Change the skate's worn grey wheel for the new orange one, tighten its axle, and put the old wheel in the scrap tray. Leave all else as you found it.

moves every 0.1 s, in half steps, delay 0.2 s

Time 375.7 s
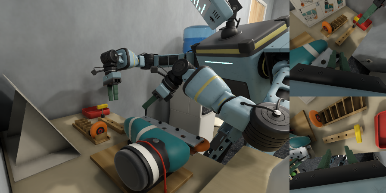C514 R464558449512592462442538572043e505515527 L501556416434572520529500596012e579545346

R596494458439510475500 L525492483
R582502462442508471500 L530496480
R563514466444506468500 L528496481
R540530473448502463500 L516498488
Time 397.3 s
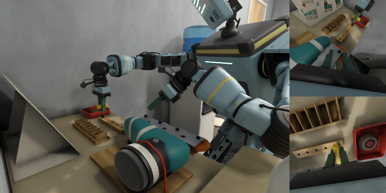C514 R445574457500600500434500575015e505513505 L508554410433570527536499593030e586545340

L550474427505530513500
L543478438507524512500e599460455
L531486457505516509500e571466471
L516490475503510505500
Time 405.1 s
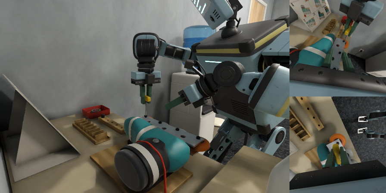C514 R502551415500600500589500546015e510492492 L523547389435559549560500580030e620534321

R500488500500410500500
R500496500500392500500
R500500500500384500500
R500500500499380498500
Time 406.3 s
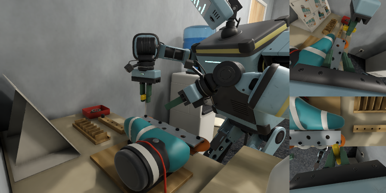C514 R502549415500600500418500557015e509497492 L523547389435559549560500580030e620534321

R500500500499388498500
R497500499499386498500
R498500501500386500500
R500500500500388500500
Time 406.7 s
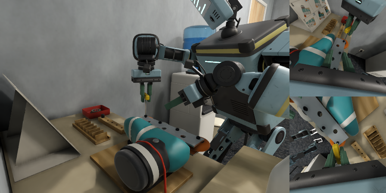C514 R502549415500600500406500466015e509499492 L523547389435559549560500580030e620534321

R500500500499388498500
R500500500499386498500
R499500498500386500500
R499500498500386500500e501498497
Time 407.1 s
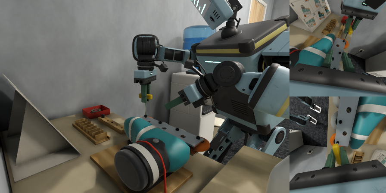C514 R502549415500600500464500407015e509500492 L523547389435559549560500580030e620534321

R502500499500388500500
R500500500500388500500
R500502500500394500500
R500510500500418500500
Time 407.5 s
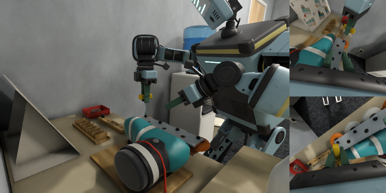C514 R502549415500600500547500412015e509501492 L523547389435559549560500580030e620534321

R502514499500446500500
R500512500502472499500
hold
hold
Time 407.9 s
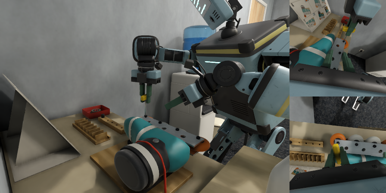C514 R502550415499600500590501456015e509502492 L523547390435559549560500580030e620534321

R500512500500548500500
R500512500500596500500
R500512500500614500500
R500512500500616500500
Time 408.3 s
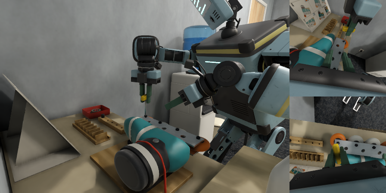C514 R502550415499600500585501448015e509502491 L523547390435559549560500580030e620534321

R500512500500616500500e500496500
R500512500500616500500
R500512500500618500500
R500512500500616500500
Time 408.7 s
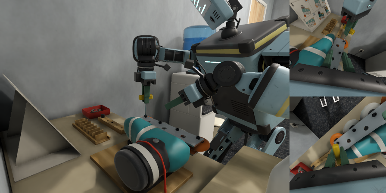C514 R502550415500600500518500402015e509501491 L523547390435559549560500580030e620534321

R500512500500616500500
R500512500500616500500
R500512500501616502500
R500512500501616502500
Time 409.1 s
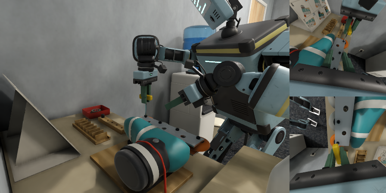C514 R502550415500600500446500416015e509500491 L523547390435559549560500580030e620534321

R500512500501616502500e500494504
R498512501501616502500e500494504
R498512501501618502500e500496504
R498512501501618502500e500496504
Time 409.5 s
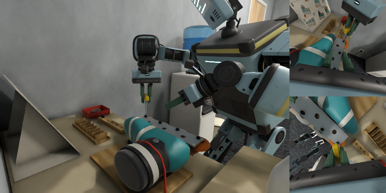C514 R502550415500600500400500496015e509499492 L523547390435559549560500580030e620534321

R498512501501616502500e500496504
R498512501501616502500e500498500
R498514501503616501500e502494499
R498514501503616501500e502496499
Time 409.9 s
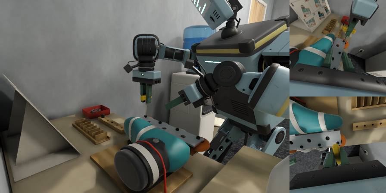C514 R502550415500600500432500573015e509497492 L523547390435559549560500580030e620534321

R498514501503616501500e501500497
R498514501503618501500e502496499
R498514501503622501500
R498514501503622501500
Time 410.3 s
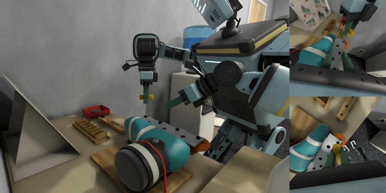C514 R502550415500600500500500600015e510496492 L523547390435559549560500580030e620534321

R499514503503614501500
R500510500501572502500
R500510500500528500500
hold
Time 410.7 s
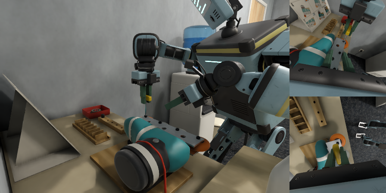C514 R502550415500600500577500563015e510494491 L523547390435559549560500580030e620534321

hold
R500502500500472500500
R500494500500440500500
R500492500500412500500
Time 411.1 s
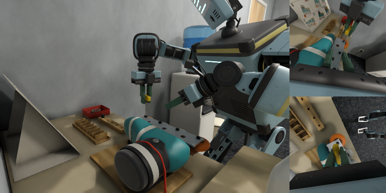C514 R502550415500600500589500545015e510493492 L523547390435559549560500580030e620534321

R500494500500392500500
R500500500499382498500
R500502500499382498500
R499500503500384500500
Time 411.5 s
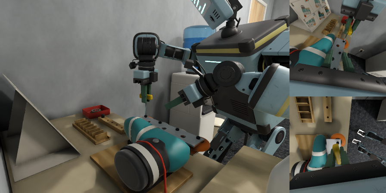C514 R502549415499600500546500589015e510495492 L523547390435559549560500580030e620534321

R501498502500386500500
R500500500500386500500
R500502500500386500500
R500500500499386498500
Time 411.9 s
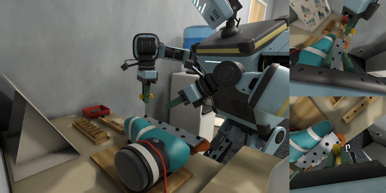C514 R502549415500600500471500596015e509497492 L523547389435559549560500580030e620534321

R500500500499386498500e499502498
R498500501500388500500
R500500500500386500500
R500498500499388498500
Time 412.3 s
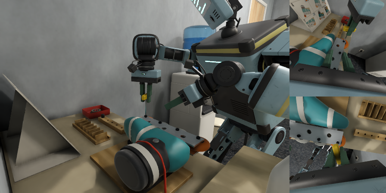C514 R502549415500600500405500531015e509498492 L523547389435559549560500580030e620534321

R500502500499386498500
R498500501500386500500
R500500500500388500500
R499500498500388500500
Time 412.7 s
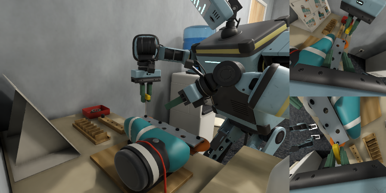C514 R502549415500600500415500448015e509500492 L523547390435559549560500580030e620534321

R499500498500386500500
R500500500501386497500
R500500500501386497500
R500500500500386500500e500500500
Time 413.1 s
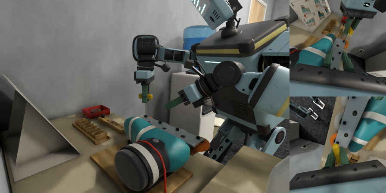C514 R502549415500600500472500404015e509501492 L523547389435559549560500580030e620534321

R500500500500386500500
R500502500500392500500
R502510499499416498500
R502516499500444500500
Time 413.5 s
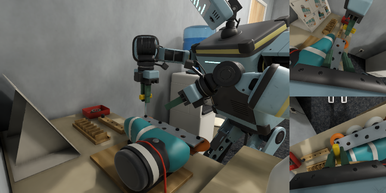C514 R502549415500600500555500416015e509502491 L523547389435559549560500580030e620534321

R500512500500472500500
hold
hold
R498504501500508500500
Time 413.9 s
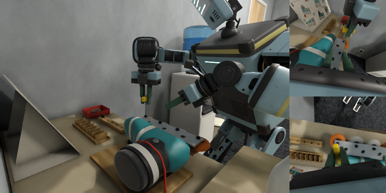C514 R502551415500600500591500459015e509503491 L523547390435559549560500580030e620534321

R498504501500548500500
R498504501501590502500
R498504501501610502500e501492497
R498504501501616502500
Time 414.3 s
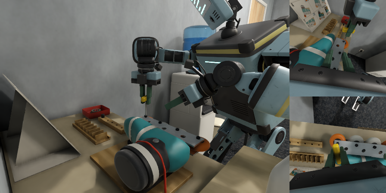C514 R502551415500600500584500446015e509504492 L523547390435559549560500580030e620534321

R498504501500618500500
R498504501500616500500
R498504501501614502500
R498504501501614502500
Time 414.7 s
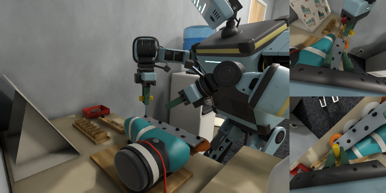C514 R502551415500600500516500401015e509502492 L523547389435559549560500580030e620534321

R498504501501616502500
R498504501501616502500
R498504501501614502500e501488502
R498504501501614502500
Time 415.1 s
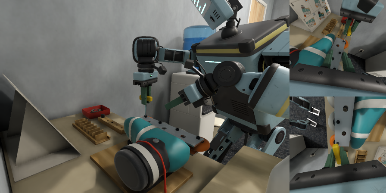C514 R502551415500600500436500423015e509502492 L523547390435559549560500580030e620534321

R498504501501616502500
R500504500501616502500
R500504500501616502500
R500504500501616502500
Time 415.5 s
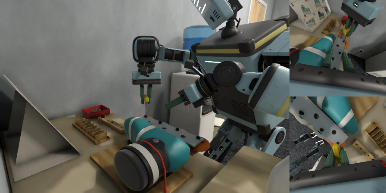C514 R502551415500600500400500497015e509500492 L523547390435559549560500580030e620534321

R498504501500614500500
R498504501500614500500
R500504500501616502500
R500504500501616502500
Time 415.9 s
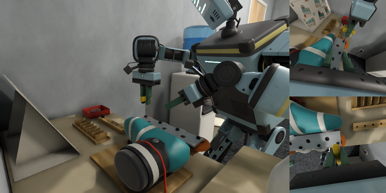C514 R502551415500600500425500566015e509499492 L523547390435559549560500580030e620534321

R500504500501616502500
R498504501500616500500e501488502
R498504501502616499500
R497504499503616501500
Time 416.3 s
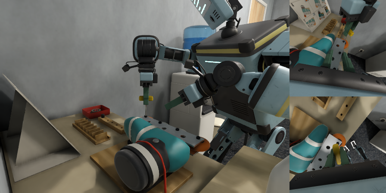C514 R502551415500600500511500599015e509498492 L523547390435559549560500580030e620534321

R500504500503612501500
R498504501501576502500
R498504501501532502500
hold
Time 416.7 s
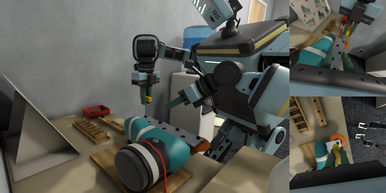C514 R502551415500600500582500557015e510496492 L523547389435559549560500580030e620534321

hold
R498496501500470500500
R498488501500438500500
R498488501500412500500
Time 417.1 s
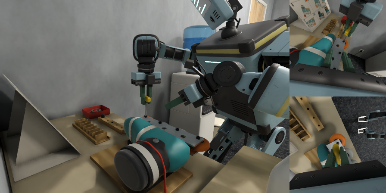C514 R502551415500600500589500545015e510495491 L523547389435559549560500580030e620534321

R500496500500394500500
R502500499500386500500
R502500499499386498500
R500500500499386498500
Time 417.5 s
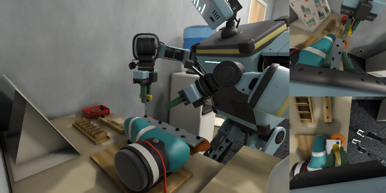C514 R502549415500600500555500583015e509496492 L523547390435559549560500580030e620534321

R499500503499386498500
R501500502500386500500
R500500500500388500500e500502500
R500500500499388498500
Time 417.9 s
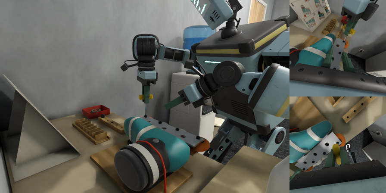C514 R502550415500600500462500593015e509499492 L523547389435559549560500580030e620534321

R500500500499386498500
R498500501499386498500
R498500501499386498500
R500500500500386500500
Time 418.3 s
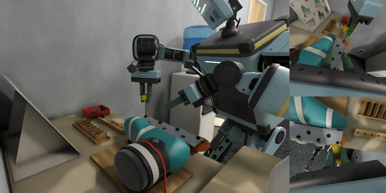C514 R502550415500600500405500533015e509500492 L523547389435559549560500580030e620534321

R500500500500388500500
R499500498499388498500
R499500498499386498500
R500500500500386500500e501496497
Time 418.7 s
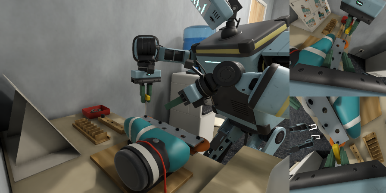C514 R502550416500600500413500450015e509501492 L523547389435559549560500580030e620534321

R500500500500386500500
R500498500499386498500
R500500500499388498500
R499500498500388500500
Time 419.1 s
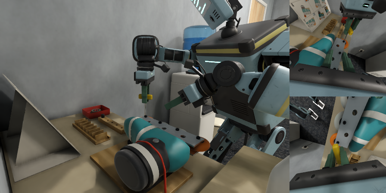C514 R501549415500600500481500402015e509501492 L523547389435559549560500580030e620534321

R500500500500386500500
R502502499500390500500
R500508500500414500500
R500514500500440500500
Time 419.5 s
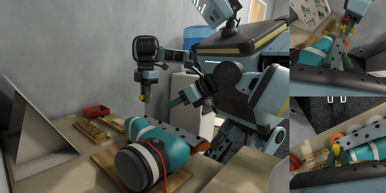C514 R501550415500600500562500421015e509502492 L523547389435559549560500580030e620534321

R500512500500468500500
hold
hold
R498504501500548500500
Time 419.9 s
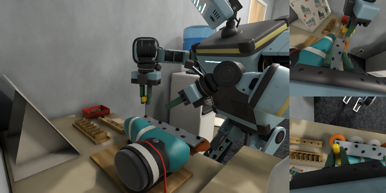C514 R502551415500600500591500459015e509504492 L523547390435559549560500580030e620534321

R498506501501596502500
R498506501501614502500
R498506501501616502500
R498506501500616500500e499494503
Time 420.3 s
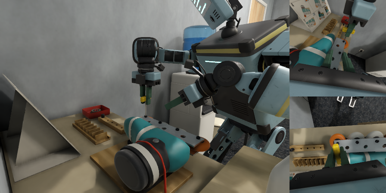C514 R502551415500600500579500439015e509504492 L523547390435559549560500580030e620534321

R498506501500616500500
R498506501501616502500
R498506501501616502500
R498506501501616502500
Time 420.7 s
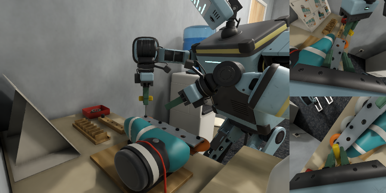C514 R502551415500600500507500400015e509503492 L523547390435559549560500580030e620534321

R498506501501616502500
R498506501501618502500
R500506500501618502500
R500506500501616502500
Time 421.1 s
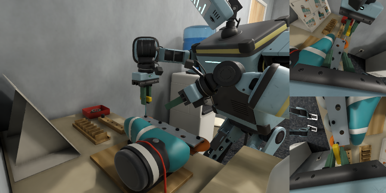C514 R502551415500600500422500437015e509502492 L523547390435559549560500580030e620534321

R500506500501616502500e501492502
R500506500500616500500
R500506500500616500500
R500506500501616502500
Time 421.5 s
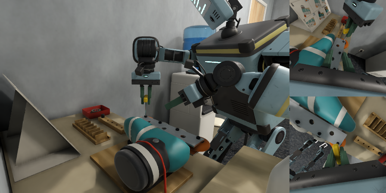C514 R502551415500600500402500518015e509501492 L523547390435559549560500580030e620534321

R500506500501616502500
R500506500501616502500
R500506500500616500500
R498506501500616500500
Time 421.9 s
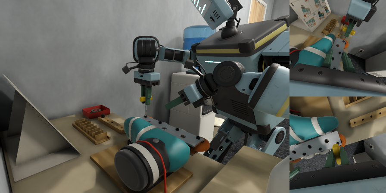C514 R502551415500600500449500586015e509500492 L523547390435559549560500580030e620534321

R497506499500616500500e501492497
R497506499503616501500
R499506498503618501500
R498506501501614502500
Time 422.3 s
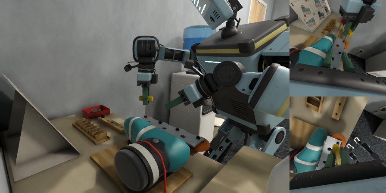C514 R502551415500600499521501598015e509499492 L523547390435559549560500580030e620534321

R498506501501578502500
R498506501500532500500
hold
hold
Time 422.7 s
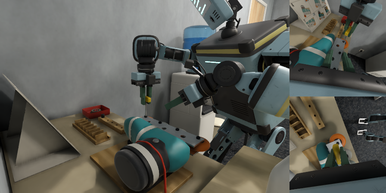C514 R502551415500600500588500548015e509498492 L523547390435559549560500580030e620534321

R500498500501474502500
R500490500500440500500
R500488500500414500500
R500494500500398500500
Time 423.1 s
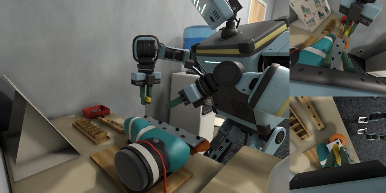C514 R502551415500600500588500548015e509498492 L523547390435559549560500580030e620534321

R500500500500390500500
R500500500499386498500
R500498500499386498500
R500500500500386500500e500500504
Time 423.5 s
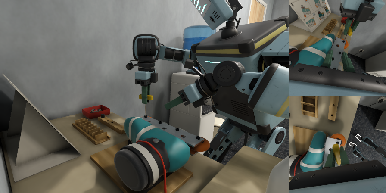C514 R502550415500600500538500593015e509499491 L523547390435559549560500580030e620534321

R501502502500388500500
R500500500499388498500
R498500501499386498500
R498500501500386500500
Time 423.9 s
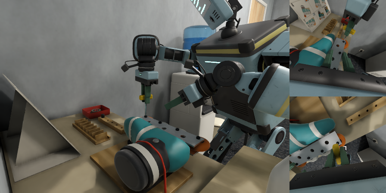C514 R502550415500600500446500584015e509499492 L523547390435559549560500580030e620534321

R500500500500388500500
R500500500499386498500
R500500500499386498500
R498500501499386498500
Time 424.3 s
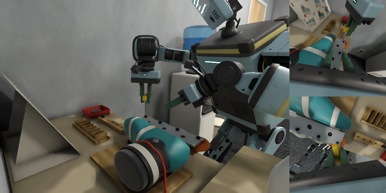C514 R502550415500600500403500524015e509501492 L523547390435559549560500580030e620534321

R500500500500388500500
R500500500500388500500
R500500500500386500500
R499500498499386498500
